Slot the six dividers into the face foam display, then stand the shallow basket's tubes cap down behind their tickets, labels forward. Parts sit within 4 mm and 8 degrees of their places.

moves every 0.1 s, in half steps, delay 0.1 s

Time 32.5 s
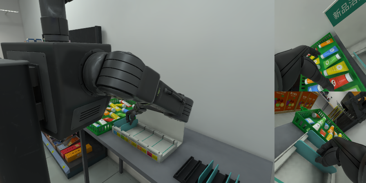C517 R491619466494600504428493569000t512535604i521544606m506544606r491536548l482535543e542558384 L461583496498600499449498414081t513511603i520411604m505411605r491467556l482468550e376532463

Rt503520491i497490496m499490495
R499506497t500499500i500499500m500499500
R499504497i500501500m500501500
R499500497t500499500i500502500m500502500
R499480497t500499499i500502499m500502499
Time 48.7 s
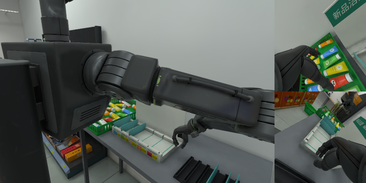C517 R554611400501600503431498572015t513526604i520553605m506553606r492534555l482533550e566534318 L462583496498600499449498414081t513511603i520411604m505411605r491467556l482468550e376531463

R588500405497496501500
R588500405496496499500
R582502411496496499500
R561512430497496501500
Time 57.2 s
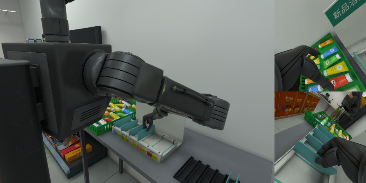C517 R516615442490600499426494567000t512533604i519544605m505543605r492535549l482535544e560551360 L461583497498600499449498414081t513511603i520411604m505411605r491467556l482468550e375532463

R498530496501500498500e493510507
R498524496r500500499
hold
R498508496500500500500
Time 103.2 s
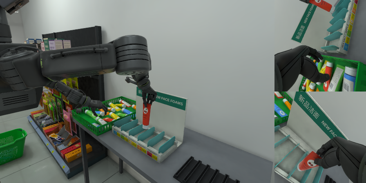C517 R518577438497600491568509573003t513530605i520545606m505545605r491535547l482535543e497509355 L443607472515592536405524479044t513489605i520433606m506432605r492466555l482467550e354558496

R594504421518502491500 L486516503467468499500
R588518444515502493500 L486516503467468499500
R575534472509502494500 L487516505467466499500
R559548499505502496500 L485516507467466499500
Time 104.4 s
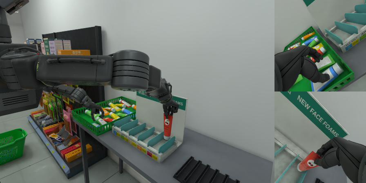C517 R542587429503600503569496572003t513530605i520545606m505545605r491535547l482535543e497518345 L438614472510599491431500428044t513489605i520433606m506432605r492466555l482467550e348564492

hold
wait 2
R493496503t501515494i498491496m500495498r500501500 L496500499
L494500501
hold
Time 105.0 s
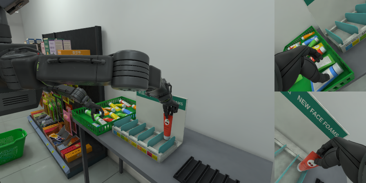C517 R542587429503600503569496572003t513530605i520545606m505546605r491535547l482535543e497518346 L438614472510599491431500428044t513489605i520433606m506432605r492466555l482467550e348564492

L497498501
hold
R497498501
hold
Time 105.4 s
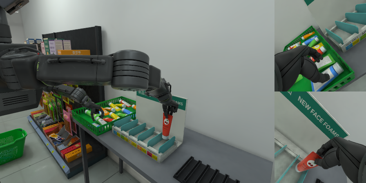C517 R542587429503600503569496572003t512530604i520545605m506546606r492536547l482535543e497518346 L438614473510599491431500428044t513489605i520433606m506432605r492466555l482467550e348564493

R497500501 L497504501
R501502503500504500500 L496516499498502503500
R504508505500506500500 L494530498495502504500
R505516506500508500500 L495542497494502505500
R505524503500508500500e502504521 L497550498
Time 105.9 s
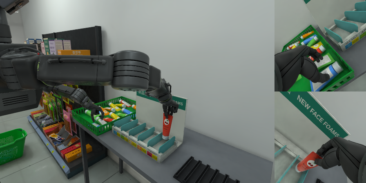C517 R542588430503600503570496571003t512530604i520545605m506546606r492536547l482535543e498518347 L438617473509599489430498428044t513489605i520433606m506432605r492466555l482467550e348565492

R502530501 L497550498498500503500
R499532502 L496546499
R498530499t503515495i499492497m499494497 L496540499
R498524499 L496530499
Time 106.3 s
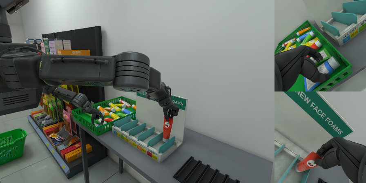C517 R544593431502600503573496569003t512530604i520545605m506546606r492536547l482535543e498519350 L437626472506599487430495429043t513488605i520433606m506432605r492466555l482467550e348567490

R496516499 L496518499t499501500
R496508499
L498502499
hold
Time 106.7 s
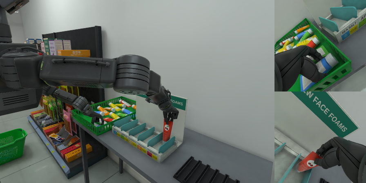C517 R544596431503600503573496569003t513530604i521545606m505546606r492536547l482535543e498521351 L437630472506599487430495429043t513488605i520433606m506432605r492466555l482467550e348569489

Lm499500500
hold
hold
Lt500502500
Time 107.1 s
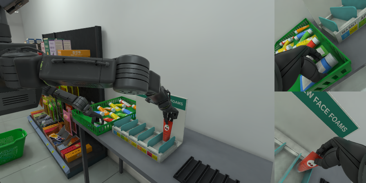C517 R543597431503600503573496569003t513530604i521545606m505546606r492536547l482535543e498521351 L437630472506599487430495429043t512488605i520433606m505432605r492466555l482467550e348569489

Rt503513496i497493497 Lt500499500i500502500m500502500
Rt501505499i499497499m500498499 Lt500495500i500505500m500505500
R497500498t500499500i501500500m500501500 L497500501i500505500m500505500
R495500497i501501500 Lt500495500i500506500m500505500
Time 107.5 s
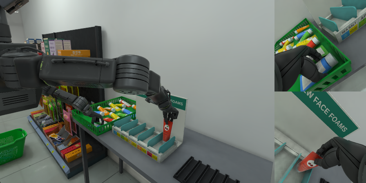C517 R543596431503600503573496569004t513529605i520545606m505546606r492536547l482535543e498521351 L437630472506599487430495429040t512487605i520435606m505434605r492466555l482467550e348569489

Rt500499500i500502500m500502500 Lt501500500i500503500m501500500
R493500495t500498500i500503500m500503500 L498500499t501493499i499503499m500503499
R493500495t500496500i500504500m500504500 Lt501484497i499506499m500507498r500500498l501499498
R493498495 Lt502477494i499510498m499510497
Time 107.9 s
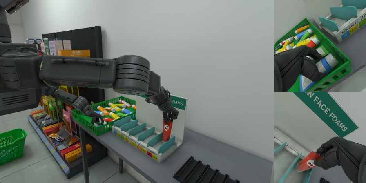C517 R543597430503600503573496569008t512527605i521547606m505549606r492536547l482535543e498521350 L437630472506599487430495429036t513486605i520438606m506436605r492466555l482467550e348569489

Rt500500499i499504500m500503500r500499503l500500502 Lr500500497
Rt500502500l500498504 Lt501478494i499512497m500512496l500500498
Rt500502500r500498504l501497504 Lr500500498
Rr500499504l501498504 Lm500512497r500500498l500500498
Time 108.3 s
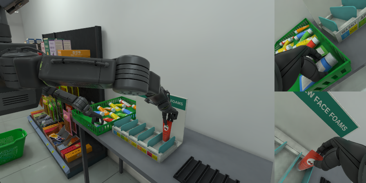C517 R543597430503600503573496569014t512525604i521552606m505552606r492535549l482535545e498521349 L437630472506599487430495429033t513483604i520438605m505437605r492466553l482466548e348569488

Rr500499504l500500502
R497492498t500496500i500504500m500503500r500500503l500500502 L497492501m499511497r500500498l500499498
R493480495t500491500i500509500m500509500 L498476503
R487460494501498498500r500500501 L497454505r500500498l500499498e500478517
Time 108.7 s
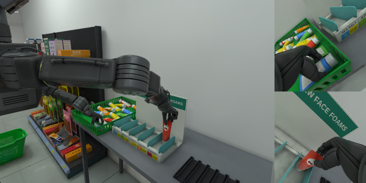C517 R543597430503600503573496569015t512526605i520553606m505553606r492534554l482533548e498521349 L437630472506599487430495429033t512484604i520439605m505437605r492466550l482466545e348569489

R477436494501492498500r500500501l500500501 L497426505e500468524
R464424499501484498500 L498404503501502498500e501462530
R450430509502472501500 L499390502505506496500r499499499l500499499e499460529
R439444518503462502500 L498396499509514494500e498460528
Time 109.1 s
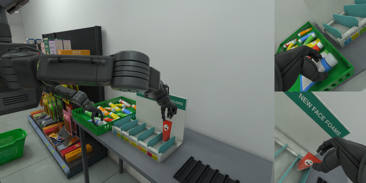C517 R540588429503600504570495571031t512518605i520561606m505561606r492534555l482533550e497518344 L437619473507599487430496429033t512484604i520439605m505437605r492466549l482465544e348565492

R433454526503456502500 L501420496515522489500
R429460529503454502500 L502446494520530485500
R429460529505454503500 L503466492525532481500r500499499
R429460529506454502500 L503474492526534479500
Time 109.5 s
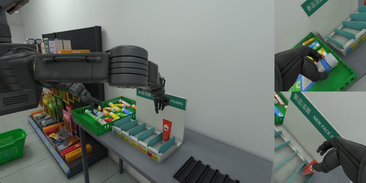C517 R529579433501600506551494586031t512517605i520561606m505562606r492534555l482533550e496515341 L438604473511599494422505437033t512484604i520439605m505437605r491466548l482464543e346559496

R429460529506454502500e499486504 L504478491526534479500
R429462529505454503500e502492508 L504480491525536481500
R429462529505454503500e503494514 L503480492525534481500
R430462527503454502500 L503480492525534481500
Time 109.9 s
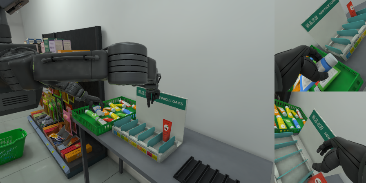C517 R517573438498600509526492596031t512517605i520561606m505562606r492534555l482533550e496513341 L439600472523597507413524457033t512484604i520439605m505437605r491465547l482464543e342558497

R430462527503454502500 L503480492526534479500
R430462527505454503500 L503480492526534479500
R429462529505454503500 L503482492526536479500
R429462529505454503500 L503482492525534481500
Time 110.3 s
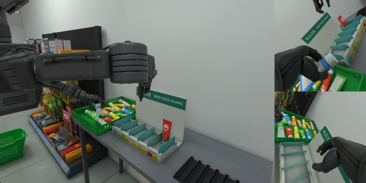C517 R505566443494599510499490600031t512517605i520561606m505562606r492534555l482533550e497513343 L441596471536592516410539480033t512484604i520439605m505437605r491465547l482464543e338556497

R429462529505454503500 L503480492525534481500
R430462527506454502500 L502480494525534481500
R430462527504454501500e504494544 L502482494526536479500e481486504
R430462527503454502500e503490548 L502482494526536479500
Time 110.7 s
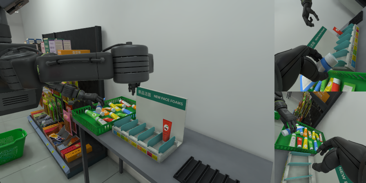C517 R493560448490599510472487595031t512517605i520561606m505562606r492534555l482533550e497513348 L442593470550584521414550505033t512484604i520439605m505437605r491465547l482464543e334554498

R432460528503454502500 L503482492526534479500
R432462528505454503500 L503480492525534481500
R430462527505454503500 L503482495527534482500
R430462527505454503500 L503482495527534482500
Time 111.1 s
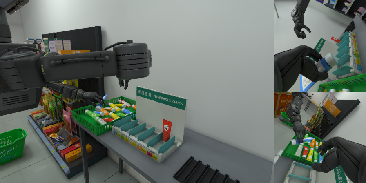C517 R481553453487599509447485583031t512517605i520561606m505562606r492534555l482533550e498512356 L443589469564574521424557531033t512484604i520439605m505437605r491465547l482464543e331553498

R430462527503454502500 L505480493526534479500
R431462530504454501500 L505480493526534479500
R429462529506454502500e489492572 L505480493526536479500
R433464526505456503500 L505482496525536481500
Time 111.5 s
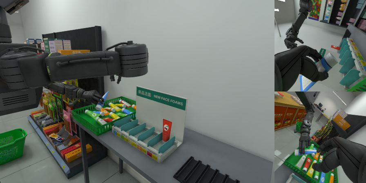C517 R470547458483598507426482565031t512517605i520561606m505562606r492534555l482533550e497512367 L445586468576562518440558555033t512484604i520439605m505437605r491465547l482464543e328555496

R444470522503462502500 L505482496525534481500
R457476516502472501500 L503482495525534481500
R473486508502484501500 L506480495526534479500
L506480495526534479500
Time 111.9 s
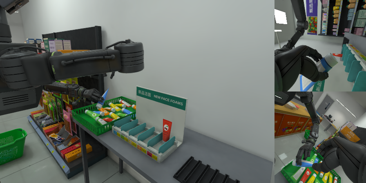C517 R459541462480598505413480545031t512517605i520561606m505562606r492534555l482533550e495510378 L446582467585551509460553575033t512484604i520439605m505437605r491465547l482464543e327561492

L506480495526534479500
L506480495525534481500
L508480496525534481500
L508480496525534481500
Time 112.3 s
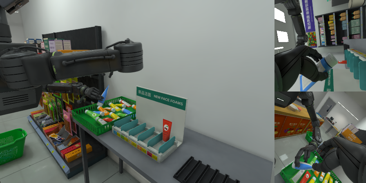C517 R458541462480598505412480543031t512517605i520561606m505562606r492534555l482533550e494510379 L447579467592540498483543588033t512484604i520439605m505437605r491465547l482464543e331565490

L508480496526534479500
L508480496528534481500
L508480496528534481500
L508478496527534482500
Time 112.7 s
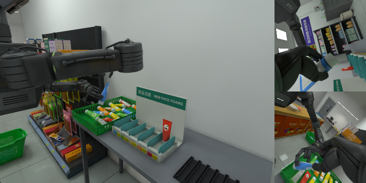C517 R458541462480598505412480543031t512517605i520561606m505562606r492534555l482533550e494510379 L449575466594530485506529595033t512484604i520439605m505437605r491465547l482464543e337565491

L508480496525534481500
L508480496524534483500
L505482496523530484500
L505484496518522488500
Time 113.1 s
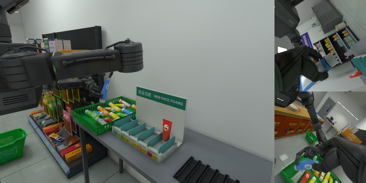C517 R458541462480598505412480543031t512517605i520561606m505562606r492534555l482533550e494510379 L451572465592523470528512595033t512484604i520439605m505437605r491465547l482464543e344564493

L502490497510512492500
L499496497
hold
hold
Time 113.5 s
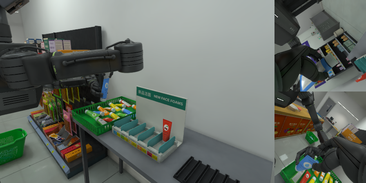C517 R458541462480598505412479543031t512517605i520561606m505562606r492534555l482533550e494510379 L451570464590521462538503592033t512484604i520439605m505437605r491465547l482464543e348562494

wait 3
R501500496 L499498497
hold
hold
R499500497
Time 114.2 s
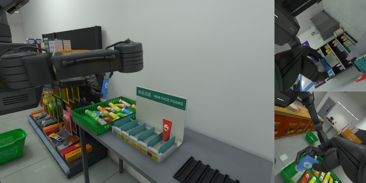C517 R458541462480598505412479543031t512517605i520561606m505562606r492534555l482533550e494510379 L451570464590521462538503592033t512484604i520439605m505437605r491465547l482464543e349562494

hold
hold
R496514499503496499500t500503500i500497500m500497500
R493528500503494499500t500506500i500493500m500494500
R493538500503494499500
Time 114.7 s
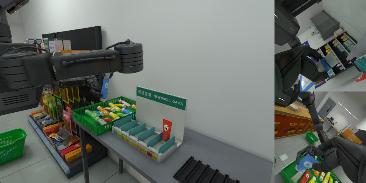C517 R458542462480598506411479542029t512519605i520560606m505560606r492534555l482533550e494511379 L451570464590521462538503592033t512484604i520439605m505437605r491465547l482464543e349562494

R493538500t500505500i499493500m500494500
R493526500t500505500i499493500m500494500e499510504
R494512498t500504500i500493500m500494500e498500506
Rt500505500i500493500m500494500
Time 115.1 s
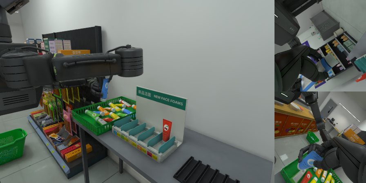C517 R457548463480598506411479540014t513525605i520551606m505552606r492534555l482533550e495514380 L451570464590521462538503592033t512484604i520439605m505437605r491465547l482464543e349562494

Rt500505500i500493500m500494500
Rt500505500i500494499m500494499
Rt500501500i500497499m500494500
Rt501507498i499495498m500498498
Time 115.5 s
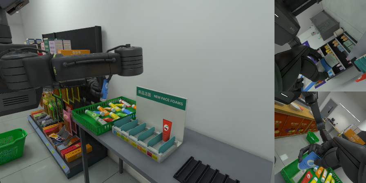C517 R457548463480598506411479540005t513528605i521545606m505546606r492534555l482533550e494514380 L451570464590521462538503592033t512484604i520439605m505437605r491465547l482464543e349563494

Rt501513495i498493497m500497497r500500498l501500498
Rt502517493i498492497m500496496
Rr500500497
Rt501515495i497491497l501500498 Lt501489498i499506499m500506498
